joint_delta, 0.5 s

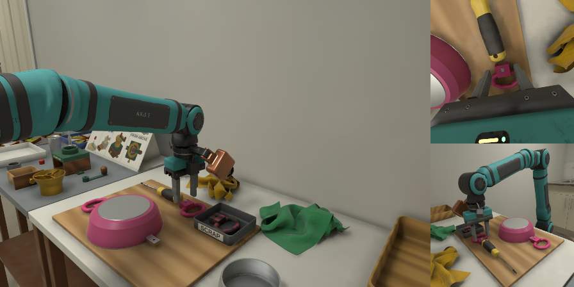R joints -23 11 93 0 76 107, 708 270 51, -1 0 -100, 99 11 -1, 49. Camera 308 -393 440, 58 76 -29, 80 -60 2

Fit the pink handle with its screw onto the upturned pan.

R500502513500484500500
